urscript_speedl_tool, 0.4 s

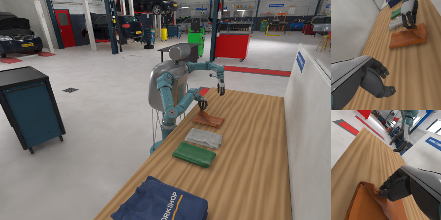R 305 726 1447, 9 99 6, 85 -11 52, 0, tips 14 38 125, 21 50 126, 2 49 124. L 503 671 1654, -3 99 14, -21 -14 97, 37, tips 15 -21 124, 21 -72 126, 4 -72 126. Base. Camera 1623, -1 45 89, 100 3 0

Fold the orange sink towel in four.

speedl(in_tool([0.005, -0.082, 0.023, -0.20, 0.07, -0.49]), a=5) # right
rq_move(255) # right
set_thumb([0.000, 0.000, 0.000]) # right
set_index([0.000, 0.000, 0.000]) # right
set_middle([0.000, 0.000, 0.000]) # right
speedl(in_tool([0.000, 0.000, 0.000, 0.00, 0.00, 0.00]), a=5) # left
rq_move(157) # left
set_thumb([0.000, 0.000, 0.000]) # left
set_index([0.000, 0.000, 0.000]) # left
set_middle([0.000, 0.000, 0.000]) # left
set_base([0.000, 0.000, 0.000])
